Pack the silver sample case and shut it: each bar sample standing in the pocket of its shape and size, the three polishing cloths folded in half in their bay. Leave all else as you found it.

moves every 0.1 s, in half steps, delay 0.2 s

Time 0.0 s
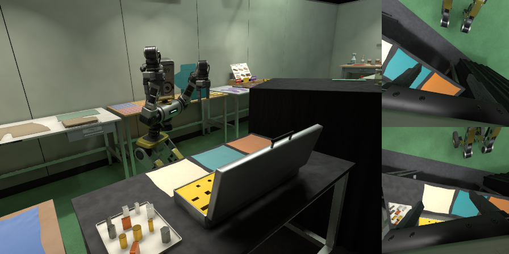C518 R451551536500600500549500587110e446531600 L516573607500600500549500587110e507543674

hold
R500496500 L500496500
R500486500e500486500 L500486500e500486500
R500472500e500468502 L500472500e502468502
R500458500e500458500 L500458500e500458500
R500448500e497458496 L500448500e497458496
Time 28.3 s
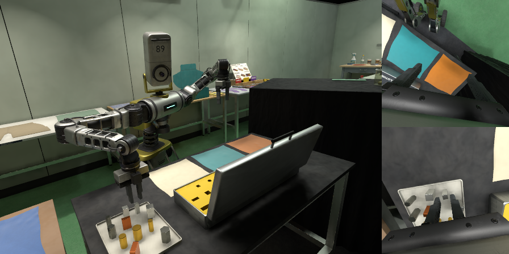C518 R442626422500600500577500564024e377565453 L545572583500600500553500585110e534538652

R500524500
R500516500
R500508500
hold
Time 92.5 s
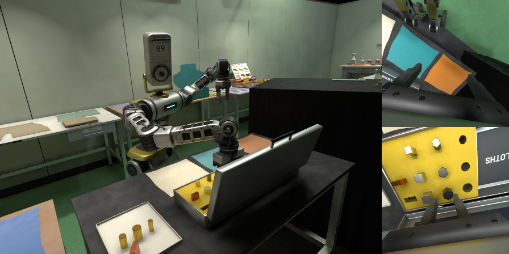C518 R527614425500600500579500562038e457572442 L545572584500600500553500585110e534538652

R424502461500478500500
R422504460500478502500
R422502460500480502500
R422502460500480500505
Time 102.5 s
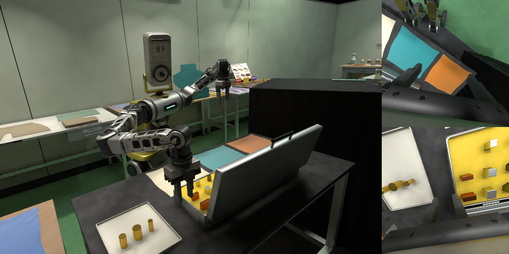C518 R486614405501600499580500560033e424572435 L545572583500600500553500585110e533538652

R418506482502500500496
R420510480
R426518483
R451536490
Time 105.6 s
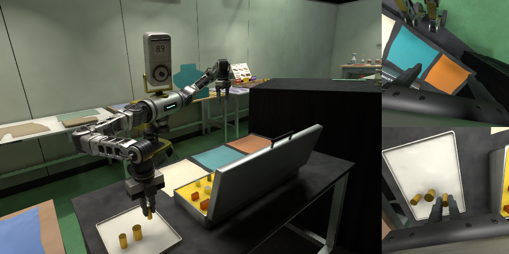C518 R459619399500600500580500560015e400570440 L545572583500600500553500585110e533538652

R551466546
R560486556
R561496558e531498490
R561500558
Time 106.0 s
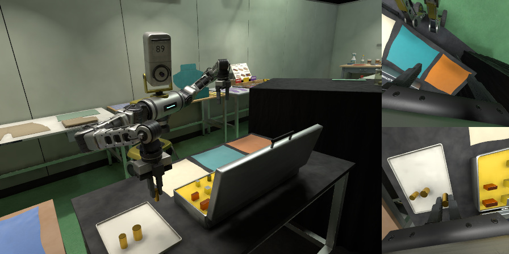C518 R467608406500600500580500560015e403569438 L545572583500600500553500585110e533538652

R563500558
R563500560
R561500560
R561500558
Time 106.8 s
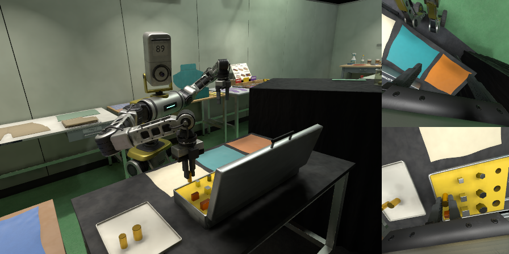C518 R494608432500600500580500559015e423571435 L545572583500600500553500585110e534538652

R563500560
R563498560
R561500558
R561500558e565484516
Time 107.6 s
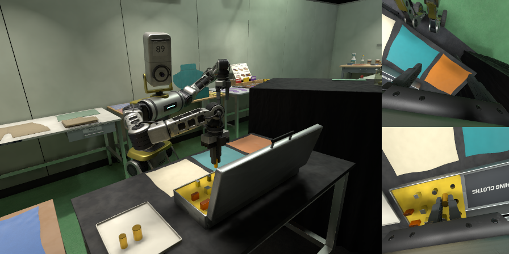C518 R521608457500600500580500560015e451569439 L545572583500600500553500585110e533538652

R505538505
R500530500
R500520500
R500510500
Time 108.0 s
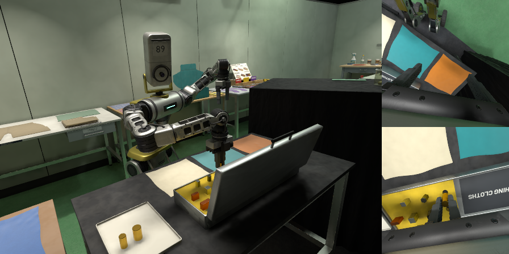C518 R524617460500600500580500559015e456573441 L545572583500600500553500585110e533538652

R500504500
hold
hold
hold
R500502500
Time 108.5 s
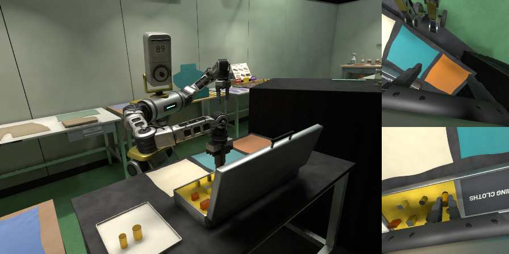C518 R524619460500600500580500560015e455574441 L545572583500600500553500585110e533538652

R500504500
R500506500
R500504500
R500506500
R500506500
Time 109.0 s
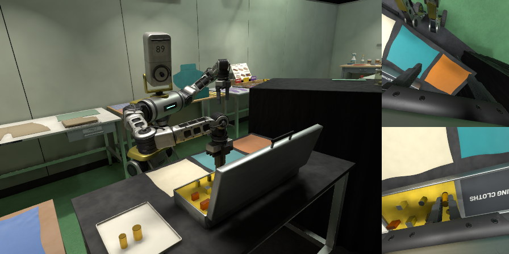C518 R524620460500600500580500560015e455574441 L545572583500600500553500585110e533538652

R498508500
R498508500
R500510500
R500512500
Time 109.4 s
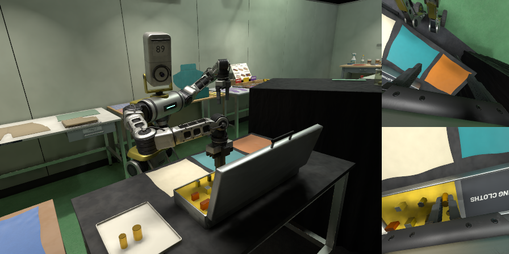C518 R524621460500600500580500560015e455575441 L545572583500600500553500585110e533538652

R500512500
R500510500
R500510500
R500508500
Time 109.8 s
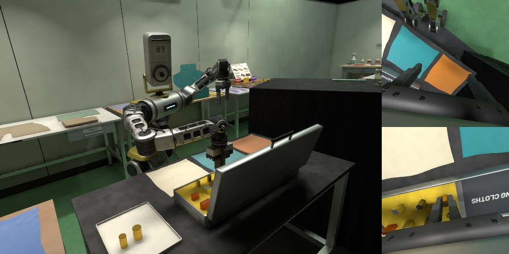C518 R524624460500600500580500560015e455576441 L545572583500600500553500585110e533538652

hold
hold
hold
R500500500500500500510
R500500500500500500509
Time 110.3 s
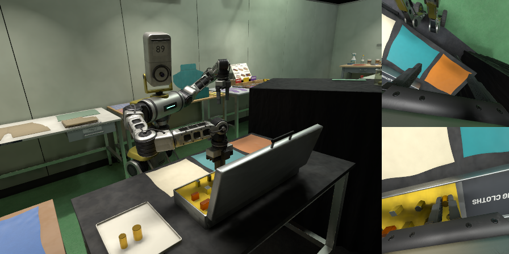C518 R524625460500600500580500560015e455577442 L545572583500600500553500585110e533538652

hold
hold
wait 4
R500486500
R500468500
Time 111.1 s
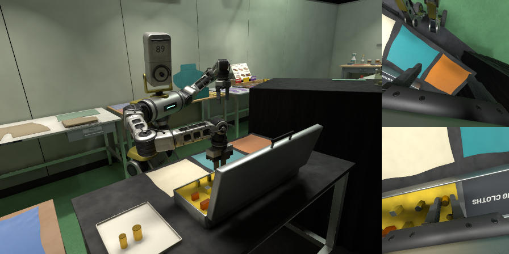C518 R524625460500600500580500560024e455577442 L545572583500600500553500585110e533538652

R496450498
R489444491
R466460468
R444482449e442488479
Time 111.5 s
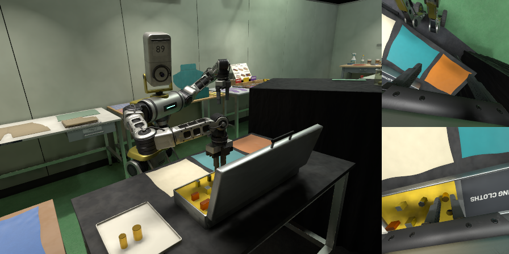C518 R524619460500600500580500560024e455575441 L545572583500600500553500585110e533538652

R433496439e424490477
R433500439
R433502439
R433502437
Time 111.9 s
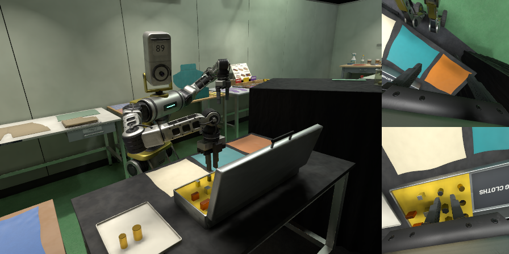C518 R513613450500600500580500560024e444571437 L544572583500600500553500585110e534538652

R433504437
R433502439500500500503
R433502439
R433504437
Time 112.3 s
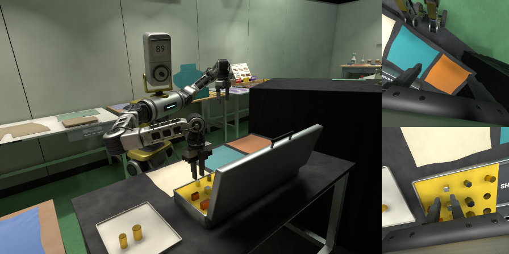C518 R499614437500600500580500560024e428571435 L545572583500600500553500585110e533538652

R433502437
R433502439
R433502439
R433502437
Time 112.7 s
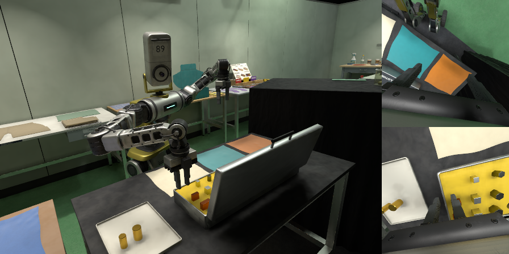C518 R484614424501600500580499560027e414571436 L545572583500600500553500585110e533538652

R433502437
R433504439
R433502439
R433502439498500502503
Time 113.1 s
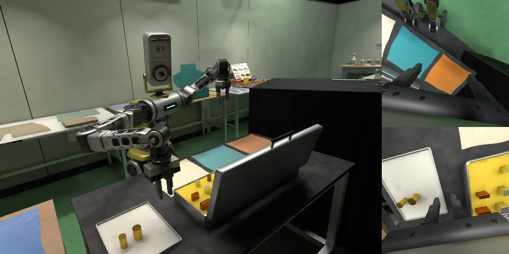C518 R468615408500600500580499560027e402569439 L545572583500600500553500585110e533538652

R433502439
R433502437
R431504437
R435510442
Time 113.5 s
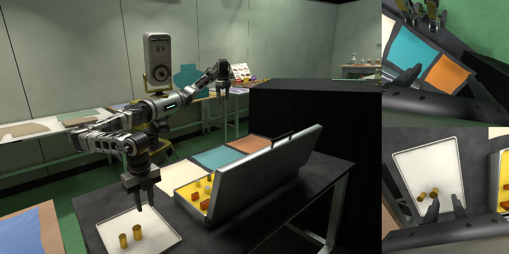C518 R455615397500600500580500560030e398568440 L545572583500600500553500585110e533538652

R453528458
R473550475
R487560488
R497558496
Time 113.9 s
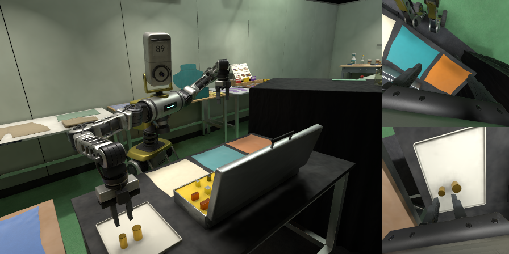C518 R441620384500600500580500560030e396569441 L544572583500600500553500585110e533538652

R502544500
R502532500
R500520500
R500514500
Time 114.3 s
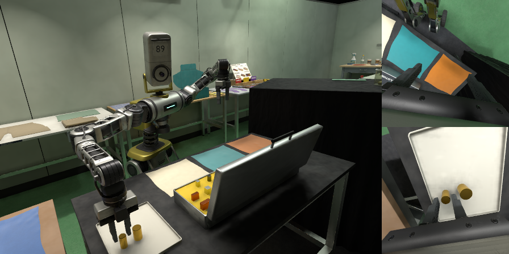C518 R440630383500600500580500560030e397570441 L545572583500600500553500585110e533538652

hold
R500502500
hold
hold
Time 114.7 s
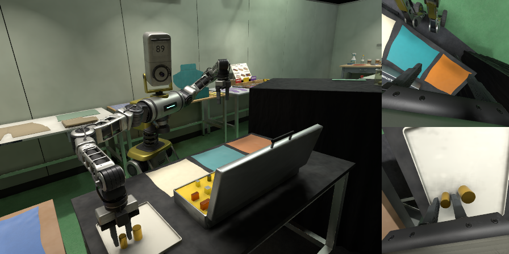C518 R440633383500600500580501560030e397571441 L545572583500600500553500585110e534538652

R500500500500500500485
hold
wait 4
R500482500
R500460500
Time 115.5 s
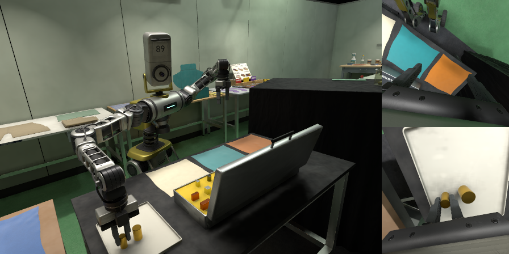C518 R440633383500600499580501560021e397571441 L545572583500600500553500585110e534538652

R500434500
R502418502
R507414507
R519420512
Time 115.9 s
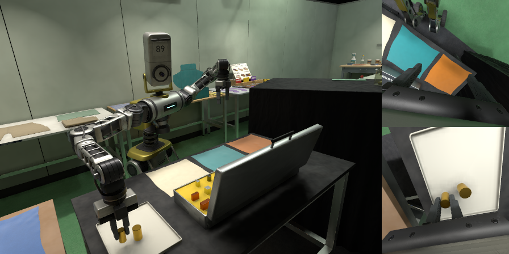C518 R440626383500600499580501560021e396569441 L545572583500600500553500585110e534538652

R541444527e513490494
R559470541e515492494 Le498496502
R569488549
R573496549
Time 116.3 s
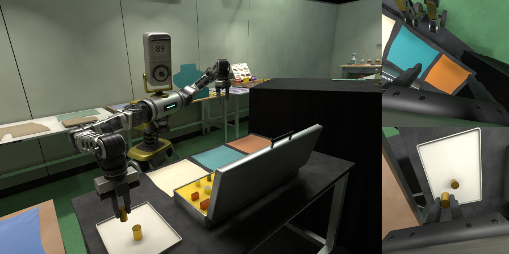C518 R445609387500600499580501560021e398567440 L545572583500600500553500585110e534538652

R572500551
R572500551
R572498551
R575498549
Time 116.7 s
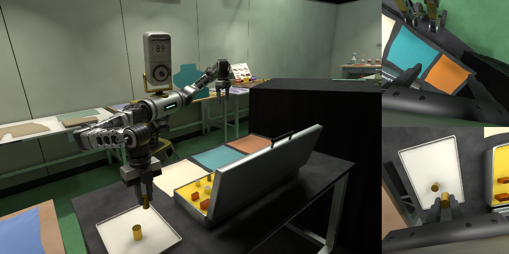C518 R462608399499600499580501560021e404568438 L545572583500600500553500585110e533537652

R573500549e542498489
R572500551
R572498551
R572498551
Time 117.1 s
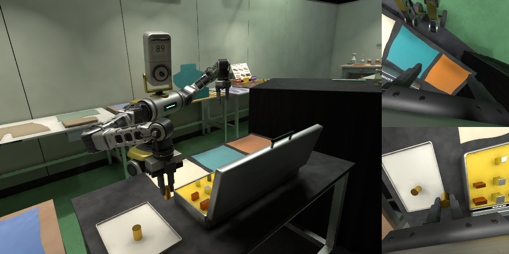C518 R478608409499600499580501560021e414568436 L545572583500600500553500585110e533538652

R573500549
R573500549
R572500551
R572498551
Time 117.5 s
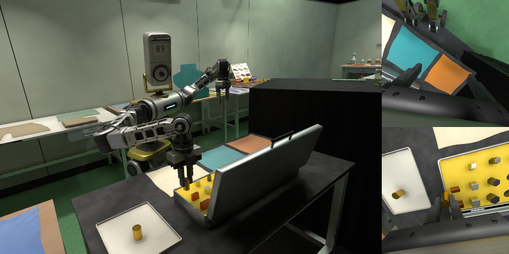C518 R494608421499600499580501560021e427570435 L545572583500600500553500585110e533538652

R573498549500500498500
R573498549e567492510
R572500551
R572500551
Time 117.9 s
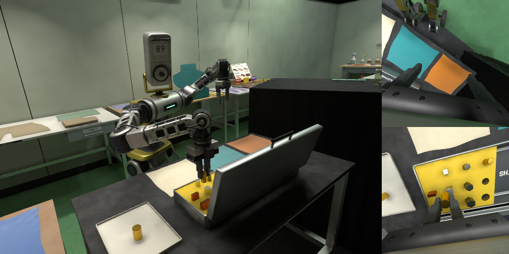C518 R509608431500600500580500560021e441570437 L545572583500600500553500585110e533538652

R572500551
R569502549
R557514541
R543530529
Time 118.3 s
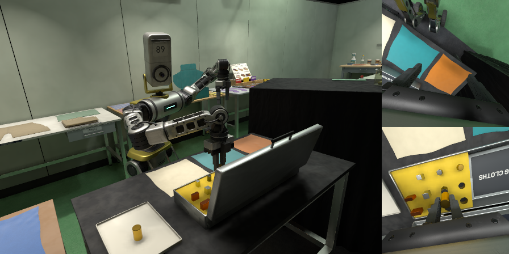C518 R523608441500600500580500559021e453569440 L545572583500600500553500585110e533538652

R524538515
R507538505
R500530500
R498522500
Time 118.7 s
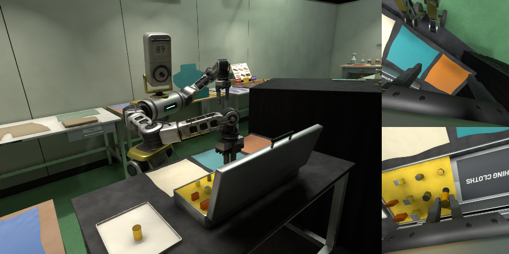C518 R533613448500600500580500560021e462571445 L545572583500600500553500585110e533538652

R500510500
hold
hold
hold
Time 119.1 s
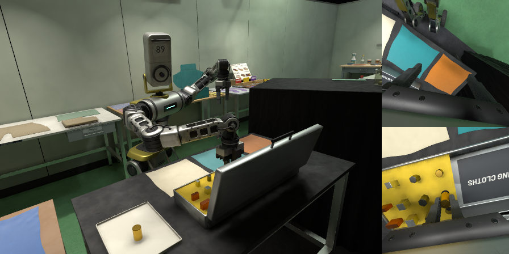C518 R533619448500600500580500560021e461574444 L545572583500600500553500585110e533538652

hold
R500502500
R500504500
R500506500
R500506500
R500506500
R500504500
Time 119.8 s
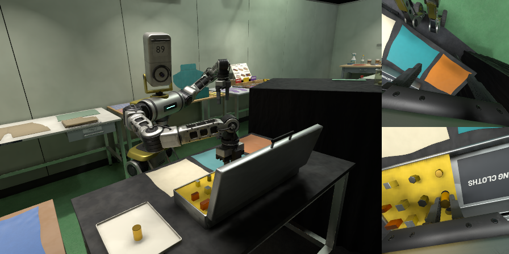C518 R533619448500600500580500560021e461574444 L545572583500600500553500585110e533538652

R500506500
R500508500
R500510500
R500510500
